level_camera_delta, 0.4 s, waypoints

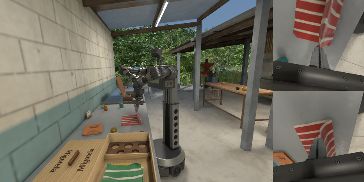R -43 442 1519, -17 97 -15, 98 18 8, 2. L -21 441 1250, -18 98 12, 98 17 7, 2. Base. Camera 602, -1 19 98, 100 5 0

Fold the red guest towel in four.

R458523497499500510499 L457523496499500510498
